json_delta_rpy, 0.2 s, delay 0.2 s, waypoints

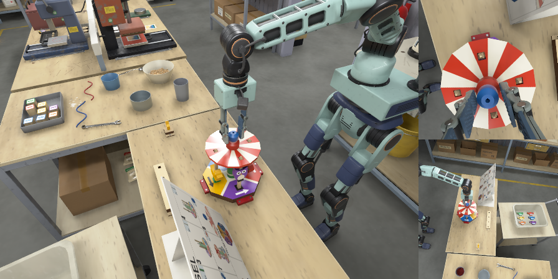R 653 94 215, 0 0 -100, 100 4 0, 40. Base. Camera 921 620 743, -25 -69 -68, -93 37 -3

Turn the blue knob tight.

{"arm": {"position": {"x": -0.1, "y": 0.0, "z": -0.3}, "rotation": {"roll": -0.1, "pitch": 0.0, "yaw": 57.3}}, "base": {"forward": 0.1, "left": -0.2, "turn_left": 0.0}}
